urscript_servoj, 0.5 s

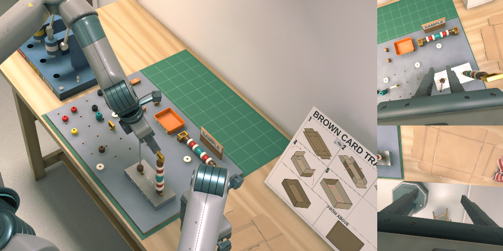R joints 111 73 -88 116 -74 107 -135, 462 -440 273, 0 0 -100, 0 -100 0, 128. L joints 117 12 -117 113 -96 62 97, 582 -13 154, 37 -3 -93, -9 -100 0, 36. Torso joints 673. Base. Camera -8 -986 1480, 40 54 -74, 84 -54 5
servoj([1.9447, 1.2826, -1.5331, 2.0239, -1.2945, 1.8758, -2.3554]) # right
rq_move(0) # right
servoj([2.0421, 0.2046, -2.0450, 1.9808, -1.6837, 1.0879, 1.6982]) # left
rq_move(184) # left
set_torso([0.673])
set_base([0.000, 0.000, 0.0000])

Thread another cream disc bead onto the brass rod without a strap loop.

servoj([1.9447, 1.2834, -1.5331, 2.0254, -1.2943, 1.8756, -2.3548]) # right
servoj([1.8859, 0.1389, -2.0857, 1.5974, -1.6695, 1.0167, 1.4201]) # left
rq_move(178) # left
set_base([0.000, 0.000, -0.0001])
